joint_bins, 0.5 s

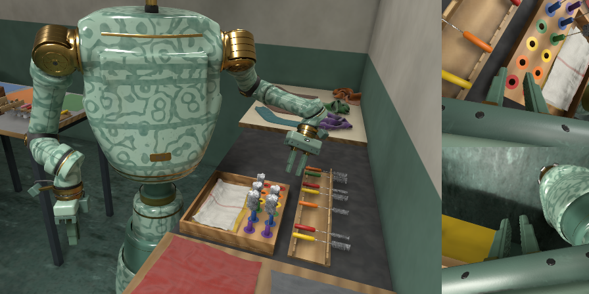R joints -19 20 -13 134 147 123 75, 247 -237 46, 13 -1 -99, -99 9 -13, 15. L joints -54 22 52 124 112 -94 -10, 148 430 119, 37 -41 -84, -25 -91 33, 26. Torso joints 405. Base. Camera 987 -77 646, -86 26 -43, 27 96 5

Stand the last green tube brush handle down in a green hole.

128 128 128 128 128 128 128 35 131 149 140 111 138 86 208 60 128 128 128 128
